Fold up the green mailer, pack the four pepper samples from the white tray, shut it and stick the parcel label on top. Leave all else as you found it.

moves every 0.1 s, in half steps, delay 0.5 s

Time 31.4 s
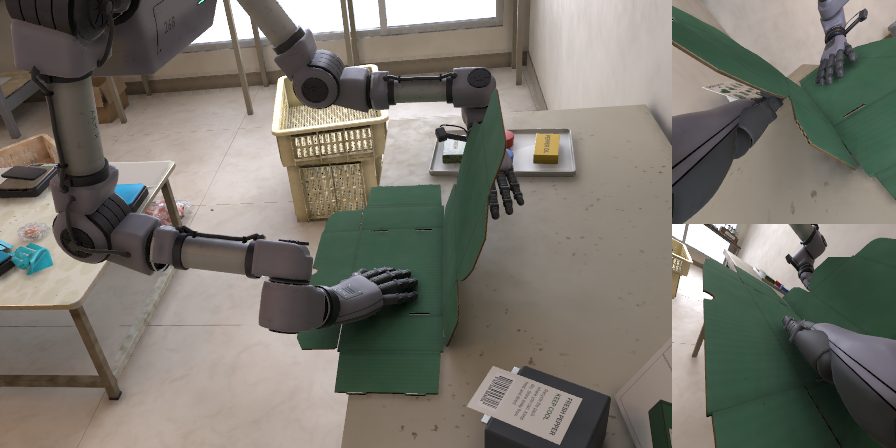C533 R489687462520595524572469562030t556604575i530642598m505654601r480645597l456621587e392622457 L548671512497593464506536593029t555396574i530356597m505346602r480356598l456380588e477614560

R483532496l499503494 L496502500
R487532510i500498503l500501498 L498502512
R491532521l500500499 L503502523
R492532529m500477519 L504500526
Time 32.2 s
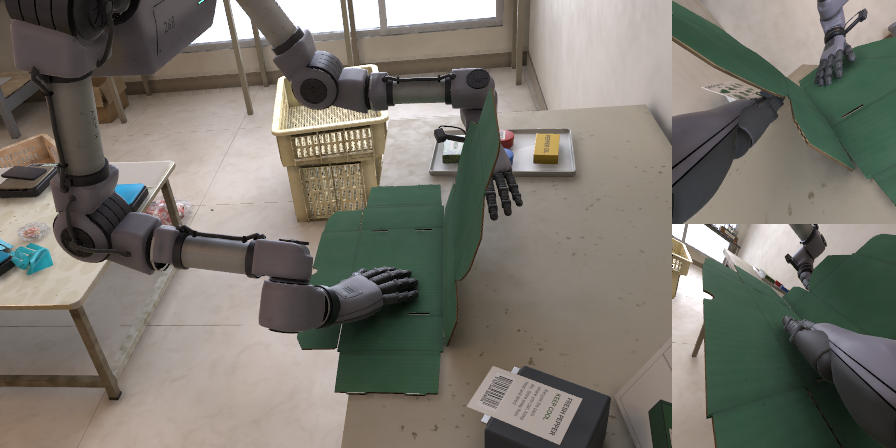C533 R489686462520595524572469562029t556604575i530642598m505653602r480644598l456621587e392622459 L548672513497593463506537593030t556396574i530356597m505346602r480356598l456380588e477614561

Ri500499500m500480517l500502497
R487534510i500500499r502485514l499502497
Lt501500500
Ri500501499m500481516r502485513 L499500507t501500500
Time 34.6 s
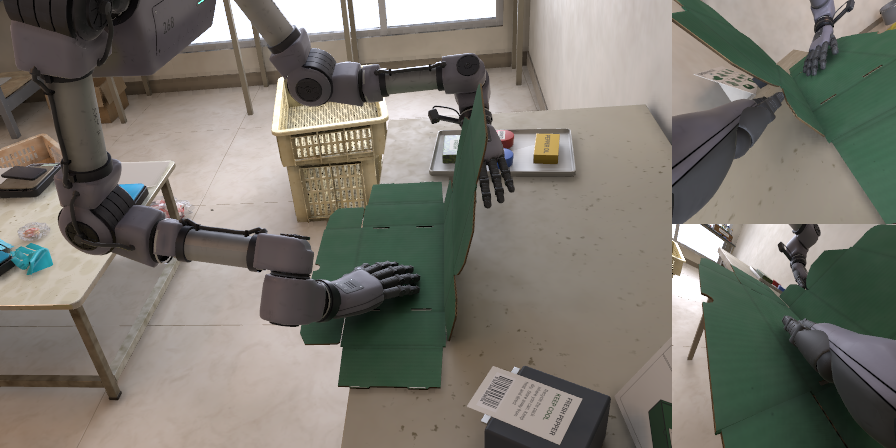C533 R490687465521595525574468560030t556604575i530643597m505653602r480645597l456622585e392621462 L547671533499599483503517599028t552395574i530356597m505346602r480356598l456380588e471616572

L431490500502498499500
Rr502485514 L428496493504492500500i500499499
L431498490503490501500
L430502488503488501500
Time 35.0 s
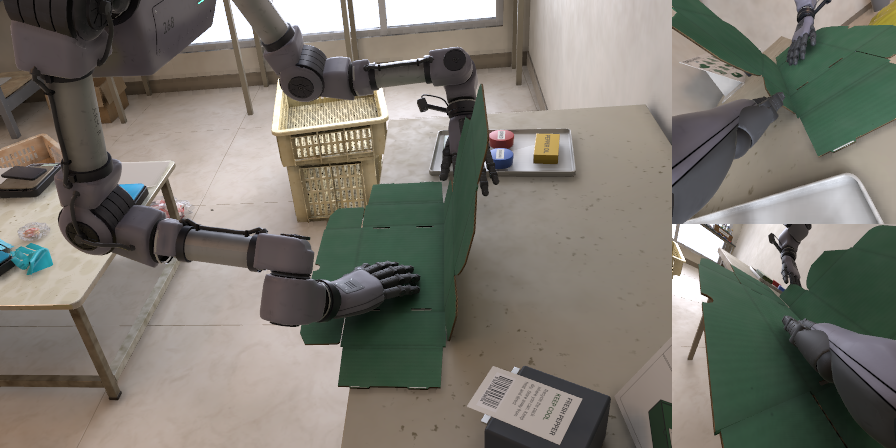C533 R490687465521595525574468560030t556604575i530643597m505653602r480645597l456622585e392621462 L541673546499599488507512599030t556396574i530356597m505346602r480356598l456380588e466617581

L435506484503486501500i500500499
L439508473501480502500
L446508464499474503500i500499498m500501500
L454510461495468504500i500499498
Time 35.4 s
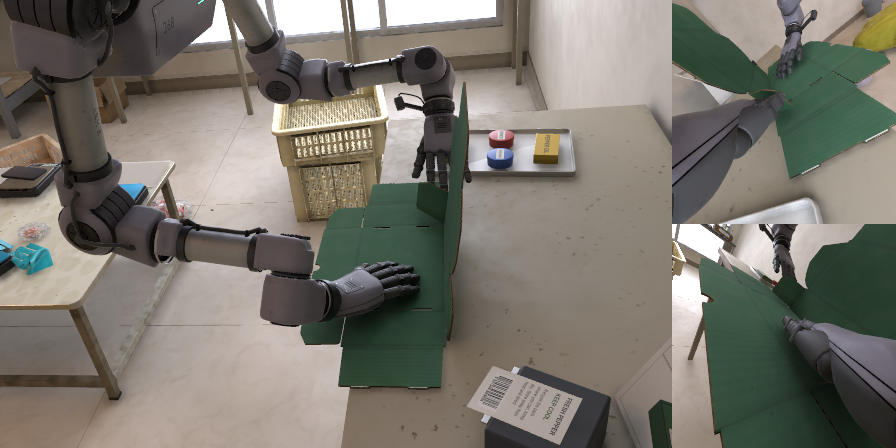C533 R490687466521595525574468560030t556604575i530643597m505653602r480645597l456622585e393621462 L527671545500599489504511599030t556396574i530356597m505346602r480356598l456379588e450620585

L458512457493464505500m500499498l500500499
L465512456494464507500m500499499
L469514450494466507500m500498499l500500499
L476516447492470508500m500500501l499497496
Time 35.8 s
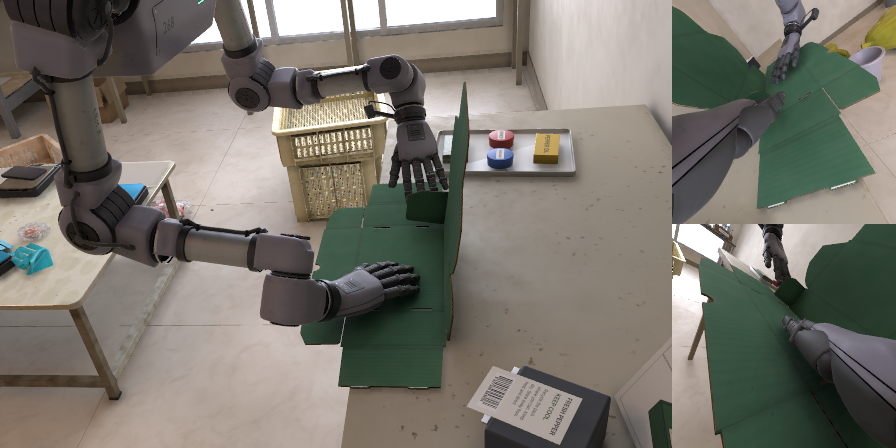C533 R490687466521595525574468560030t556604575i530643597m505654602r480645597l456622585e393621462 L513673539500599490489510599028t556396574i530358599m505347603r480356598l456379587e434622581

L483518442492472508500m500500499
L489518442492476506500m500499499
Rr502485515 L494514453493482505500m500499498
Lm500500499
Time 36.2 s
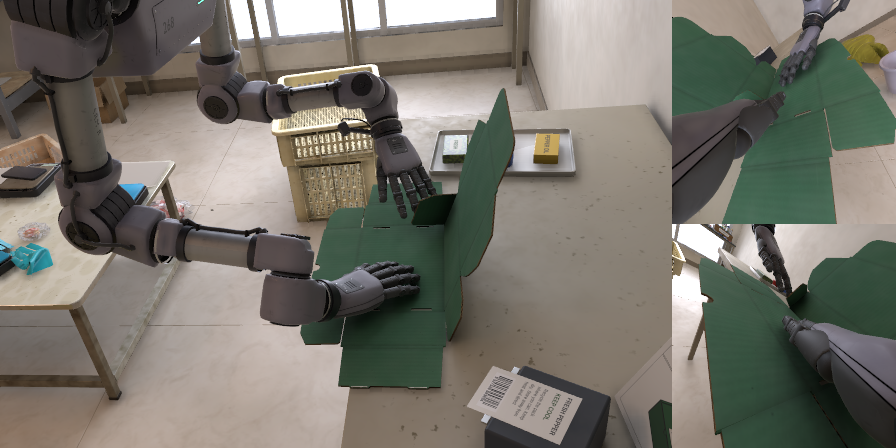C533 R490687466521595525574468560030t556604575i530643597m505654602r480645597l456622585e393621462 L507675530499599486467513593028t556396574i530359600m505347602r480356598l456381589e421622569

Rm500480518 L501496519504506498500m500501501
Rr502486514 L501486560508518494500
L508480583510528492500
Rr502485514 L518482581510534492500m500501501
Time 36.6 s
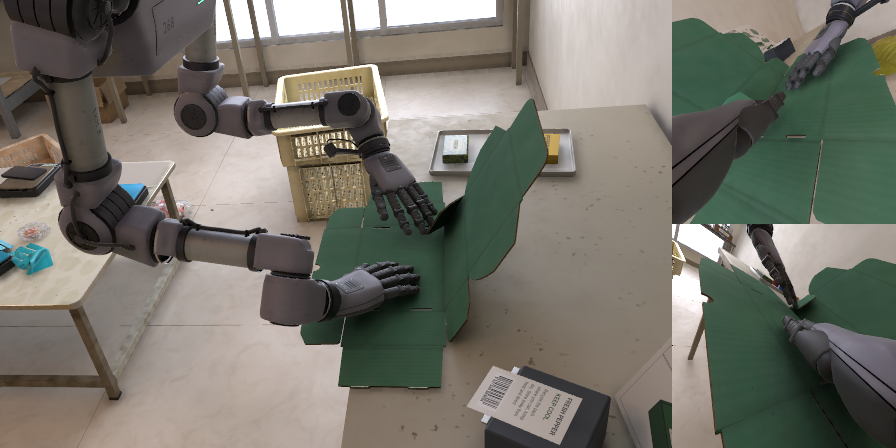C533 R490687465521595525574468560030t556604575i530643597m505654601r480645597l456622585e393621463 L503678517498598479448517584029t556396574i530359600m505345601r480356598l456380588e415621555

Rr502484515 L533484575510538492500
Rm500479518 L539486573508540494500
Rr502485513 L542486576508540494500
L547488578507538495500
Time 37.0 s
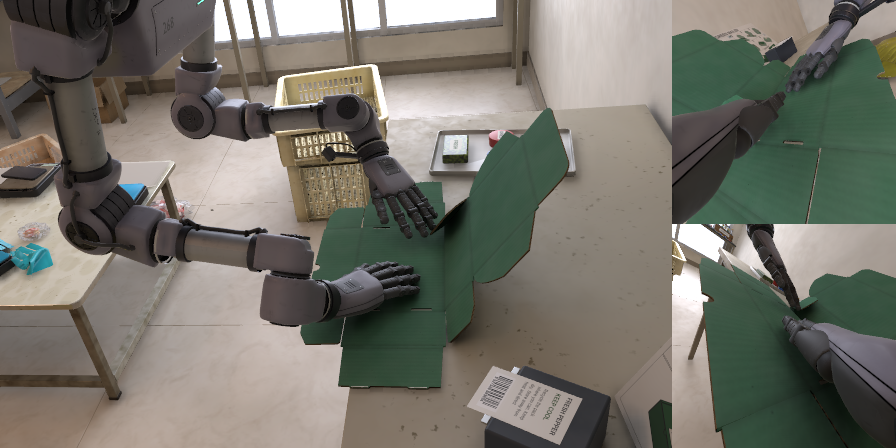C533 R490687465521595525574468560030t556604575i530643597m505654601r480645597l456622585e393621462 L504676524499598483457515589028t556396574i530359600m505346601r480356598l456380588e417622564

L521498578501528497500
Rr502484514 L471510572488510498500
L423524566480494499500
L409528563478490498500
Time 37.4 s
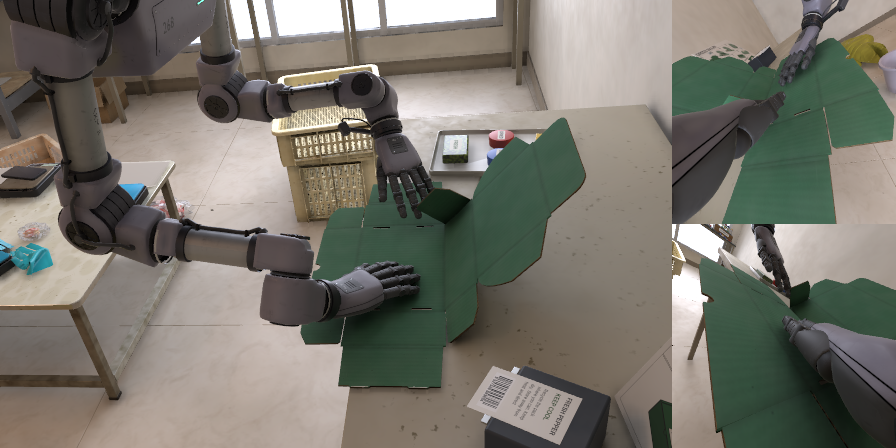C533 R490687466521595525574468560030t556604575i530643597m505653602r480645598l456622585e392621463 L510673537500599488480512597028t556396574i530359600m505347602r480356598l456380588e431621582

L412528560478490498500
Rm500481517 L411526556478490498500
L405528548478488498500
Rr502485514 L402530536481486497500
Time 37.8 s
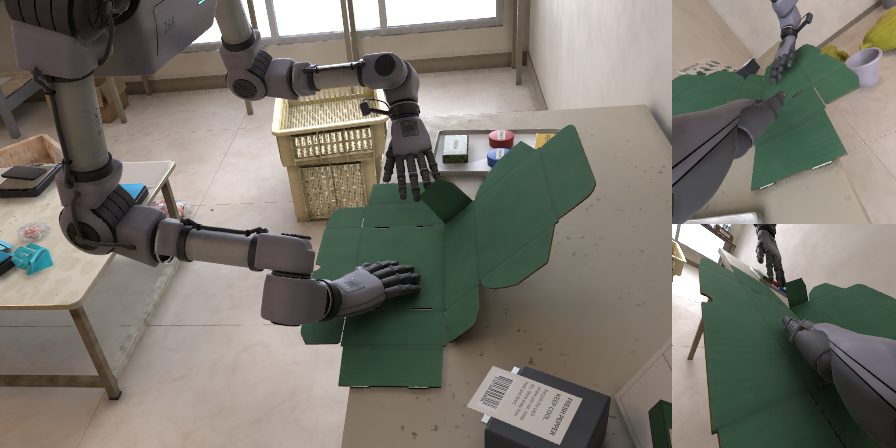C533 R490687466521595525573468560029t556604575i530643597m505653602r480644598l456622585e393621462 L508675553501599483494517598028t556396574i530359600m505347602r480356598l456380588e433614602

Rr502485514 L409544525484486498500
L427564513484488498500
L450570488487488499500
L465564458493486499500
